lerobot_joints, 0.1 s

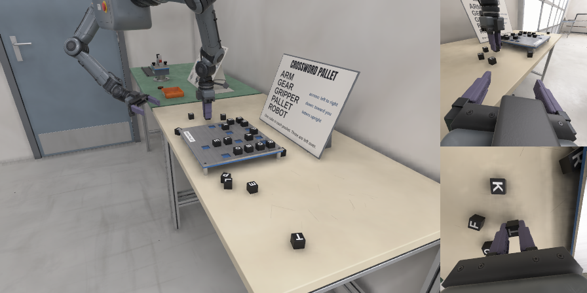R joints 69 90 -126 125 -39 -29 -52, 183 -407 880, 0 1 -100, -29 -96 -1, 24. L joints -44 10 -48 92 -20 14 -47, 2 -182 894, 34 -92 -18, -93 -31 -18, 94. Torso joints 548. Base. Camera -478 -1437 1324, 52 73 -45, 81 -58 -2
{"right_j1.pos": 69.3, "right_j2.pos": 89.6, "right_j3.pos": -125.8, "right_j4.pos": 125.5, "right_j5.pos": -38.9, "right_j6.pos": -28.8, "right_j7.pos": -51.7, "right_grip.pos": 25, "left_j1.pos": -44.2, "left_j2.pos": 10.3, "left_j3.pos": -47.8, "left_j4.pos": 92.0, "left_j5.pos": -19.6, "left_j6.pos": 14.1, "left_j7.pos": -46.9, "left_grip.pos": 100, "t1.pos": 548.2, "forward.pos": 0.0, "left.pos": 0.0, "turn_left.pos": 0.0}

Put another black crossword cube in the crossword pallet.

{"right_j1.pos": 70.7, "right_j2.pos": 103.0, "right_j3.pos": -121.6, "right_j4.pos": 129.2, "right_j5.pos": -44.6, "right_j6.pos": -25.2, "right_j7.pos": -47.9, "right_grip.pos": 16, "left_j1.pos": -44.2, "left_j2.pos": 10.3, "left_j3.pos": -47.8, "left_j4.pos": 92.0, "left_j5.pos": -19.6, "left_j6.pos": 14.1, "left_j7.pos": -46.9, "left_grip.pos": 100, "t1.pos": 548.2, "forward.pos": 0.0, "left.pos": -0.1, "turn_left.pos": 0.0}
